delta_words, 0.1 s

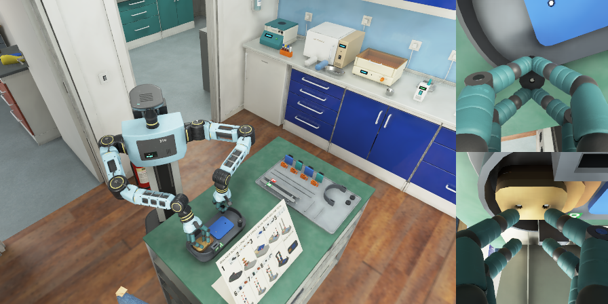R -126 1235 743, 44 81 -40, 67 0 74, 24, tips 19 -20 131, 19 20 131, -19 20 131, -19 -20 131. L -35 1234 948, 0 100 0, -89 0 -45, 0, tips 19 6 130, 19 -6 131, -19 -7 130, -19 6 130. Base. Camera 1314, 0 67 74, 100 1 0

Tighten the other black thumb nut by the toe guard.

R down 6 near 1 tipaway 0 open 4t501499501i500502501m500500500r500500500 L near 1 cw 31t500495497i500511493m500510495r500490495 B500500500
